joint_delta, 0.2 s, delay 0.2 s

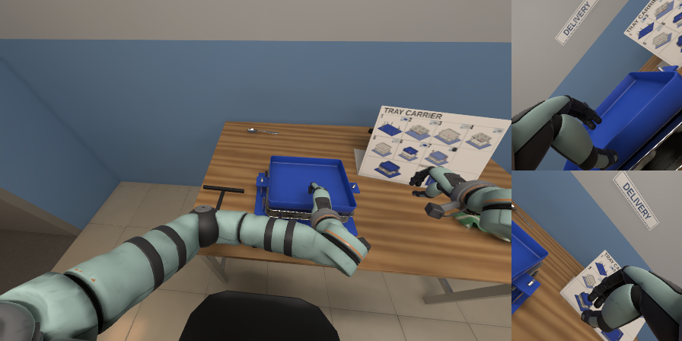R joints -4 71 13 137 59 -81 76, 430 -385 241, 33 -6 -94, 93 -16 34, 13, tips 13 26 104, 18 52 106, 3 52 105. L joints 62 -4 -73 96 39 -141 138, 417 -141 162, 48 3 -88, -88 -3 -48, 43, tips 13 -12 104, 17 -67 105, 3 -68 105. Torso joints 262. Base. Head 5 42. Camera 130 5 607, 66 7 -74, 9 -100 -1

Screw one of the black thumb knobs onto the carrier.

R500501501500501499500499t500500500i499501500m500500500 L540498533530592416539505t500503500i500498500m500498500 B500500500
